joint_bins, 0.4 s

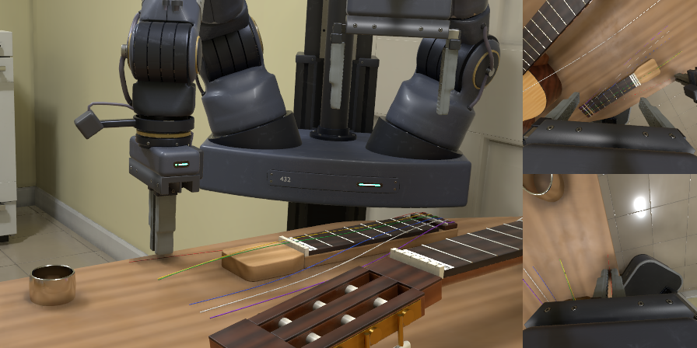R joints -14 49 -22 87 -5 46 60, 535 -209 781, 0 0 -100, -84 -54 0, 6. L joints -41 42 -27 75 -1 73 20, 513 47 962, 0 0 -100, 0 -100 0, 110. Torso joints 440. Camera 1362 -35 1060, -97 -7 -22, -8 100 5

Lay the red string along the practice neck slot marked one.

129 131 128 128 128 125 128 19 128 128 128 128 128 128 128 255 128
